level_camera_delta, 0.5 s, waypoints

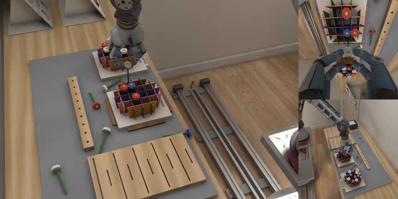R -69 605 808, -8 97 23, -95 0 -31, 21, tips 19 -18 147, 18 19 147, -18 16 146, -18 -16 146. Base. Camera 777, 0 70 72, 100 0 0

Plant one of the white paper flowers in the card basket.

R501544504500500500497t500502499i500499500m500500500r500500500 B500500500
